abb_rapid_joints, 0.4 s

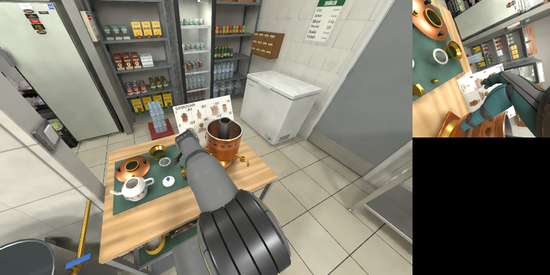R joints 52 -18 54 126 -6 18 -4, 473 1 1090, 17 -37 -91, 98 16 11, 81, tips 12 -8 104, 18 87 105, 4 87 105. Torso joints 578. Base. Camera 16 124 1559, 68 -31 -66, -42 -91 0
MoveAbsJ [52.5,-17.9,54.2,126.3,-6.4,18.2,-4.2], vmax, fine, tool0;
g_MoveTo 80.6;
Set_thumb [12.4,-7.7,104.1];
Set_index [18.2,86.6,105.1];
Set_middle [3.6,86.7,105.5];
Set_torso [578.5];
Set_base [0.0,0.0,0.0];

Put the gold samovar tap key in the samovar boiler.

MoveAbsJ [79.9,-34.6,93.3,130.9,-2.4,9.5,21.6], vmax, fine, tool0;
Set_thumb [12.4,-7.8,104.5];
Set_index [18.2,86.7,105.5];
Set_middle [3.7,87.1,105.4];
Set_base [0.1,0.2,0.0];
